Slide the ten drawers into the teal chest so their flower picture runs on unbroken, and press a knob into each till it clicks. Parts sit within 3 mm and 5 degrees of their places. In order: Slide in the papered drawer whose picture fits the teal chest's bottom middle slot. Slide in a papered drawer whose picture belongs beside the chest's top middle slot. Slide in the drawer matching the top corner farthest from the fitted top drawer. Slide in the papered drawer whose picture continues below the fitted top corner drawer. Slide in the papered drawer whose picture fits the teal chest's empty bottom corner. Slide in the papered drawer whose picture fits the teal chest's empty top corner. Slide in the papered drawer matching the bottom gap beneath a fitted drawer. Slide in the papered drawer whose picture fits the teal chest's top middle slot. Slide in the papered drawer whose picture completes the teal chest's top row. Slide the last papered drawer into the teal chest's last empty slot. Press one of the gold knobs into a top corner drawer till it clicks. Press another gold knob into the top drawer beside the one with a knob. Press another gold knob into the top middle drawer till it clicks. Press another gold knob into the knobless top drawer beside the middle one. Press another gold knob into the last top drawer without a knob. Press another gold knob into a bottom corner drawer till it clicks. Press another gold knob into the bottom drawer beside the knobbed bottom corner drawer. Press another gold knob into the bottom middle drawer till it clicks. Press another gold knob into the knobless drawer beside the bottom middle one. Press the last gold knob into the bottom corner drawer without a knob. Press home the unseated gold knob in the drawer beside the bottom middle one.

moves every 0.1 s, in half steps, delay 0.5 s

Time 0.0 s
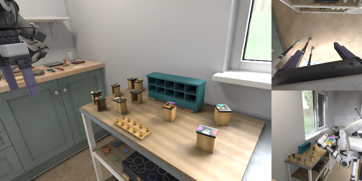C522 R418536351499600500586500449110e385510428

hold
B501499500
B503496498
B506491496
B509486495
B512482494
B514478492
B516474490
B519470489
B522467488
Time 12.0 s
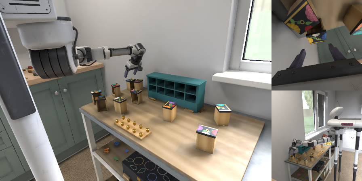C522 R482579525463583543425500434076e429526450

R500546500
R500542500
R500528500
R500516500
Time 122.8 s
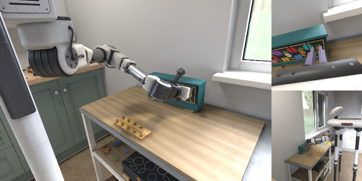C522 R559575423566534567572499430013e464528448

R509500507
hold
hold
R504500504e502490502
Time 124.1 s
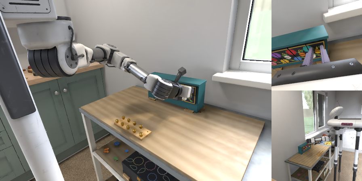C522 R560575424566534567571500430028e464527448

R448516454481500519500e486506503
R427526437468500530500e476506506
R413532434459500541500e462514507
R407534439451500548500e450516508
R406534445449500550500e448516506
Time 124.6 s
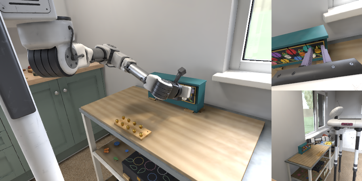C522 R559575422566535567571500430028e464528448

R406532449450500552500e446518506
R408530453448500552500e448518502
R409528457448500552500
R407526461448500552500
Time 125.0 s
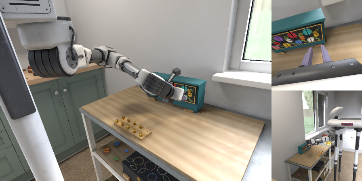C522 R543581410554565554571500430028e456530449

R407524465448500552500
R412522472449500550500
R420522480453500546500
R443522488466500533500
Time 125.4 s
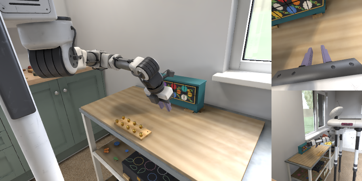C522 R526586400528592529571500430028e448532450

R470518496479500520500
R488512499
R498504500498500504500
hold
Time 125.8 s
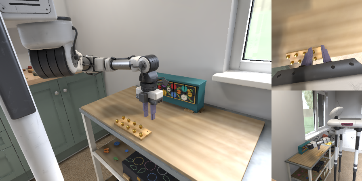C522 R504592393489599488571500429028e435541448

hold
R500512502
R500524502
R502526502
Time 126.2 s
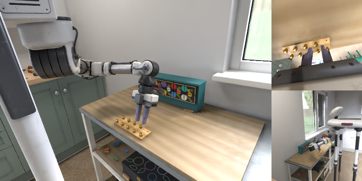C522 R498595391476594476571499429028e432543447

R502520502
R500512502
R500506500500498500472
hold
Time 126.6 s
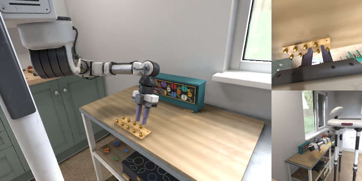C522 R498597392476594476571500429028e432544447

R500502500500500500500
Re502492502
hold
hold
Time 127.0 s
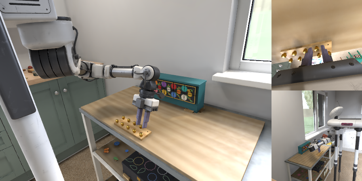C522 R499600392476594476571500430028e432545446

R500498500
R500488500
R502476500
R512470501508500493500
